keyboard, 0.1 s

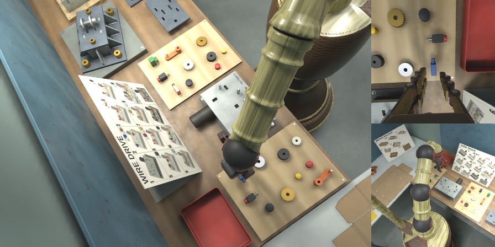R 24 940 146, 0 100 0, -84 0 -55, 32. Camera 1007, -15 94 31, 99 15 0

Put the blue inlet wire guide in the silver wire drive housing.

> f2
